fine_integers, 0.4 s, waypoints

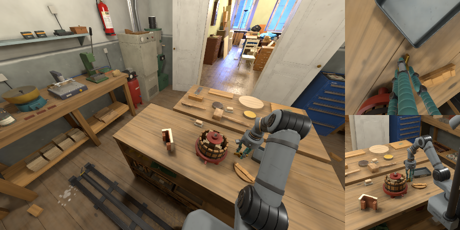R 621 -6 24, 0 0 -100, -22 -98 0, 33. Base. Camera 13 209 761, 66 36 -66, 48 -88 0
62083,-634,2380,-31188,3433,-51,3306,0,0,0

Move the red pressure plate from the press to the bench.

62036,-544,2129,-31192,3366,-39,5628,-1,-36,-2
